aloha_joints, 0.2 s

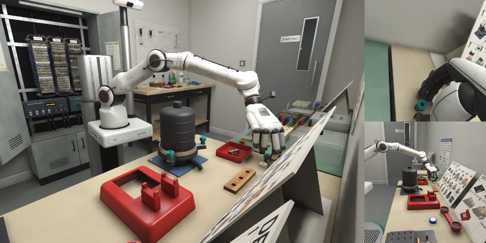R joints -29 53 54 -53 63 59, 816 320 35, 2 6 -100, 88 -47 -1, 37, tips 21 37 176, 34 96 178, 9 96 178, -14 57 94, -30 56 85. Torso joints 465. Base. Camera 1123 -361 361, -74 61 -29, 63 77 1
[-0.508, 0.932, 0.948, -0.920, 1.092, 1.022, 0.27, 0.021, 0.037, 0.176, 0.034, 0.096, 0.178, 0.009, 0.096, 0.178, -0.014, 0.057, 0.094, -0.030, 0.056, 0.085, 0.465, 0.000, 0.000, 0.000]

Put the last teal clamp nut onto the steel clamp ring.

[-0.508, 0.937, 0.956, -0.921, 1.079, 1.038, 0.22, 0.021, 0.041, 0.176, 0.034, 0.091, 0.178, 0.009, 0.091, 0.178, -0.015, 0.057, 0.094, -0.030, 0.056, 0.085, 0.465, 0.000, 0.000, 0.000]
